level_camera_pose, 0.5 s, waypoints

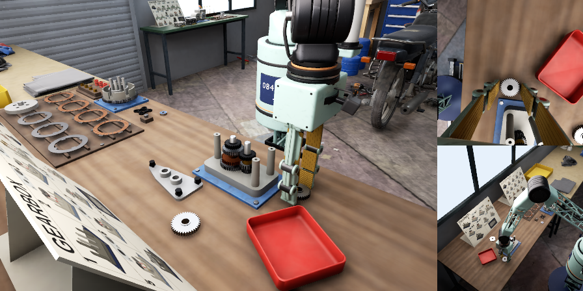R 159 401 508, 0 100 0, -69 0 -72, 59. Base. Camera 1245, -2 50 86, 100 3 0
R540600377500600500431500428059 B500500500

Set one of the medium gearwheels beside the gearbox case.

R539592377500600500431500428048 B500499500
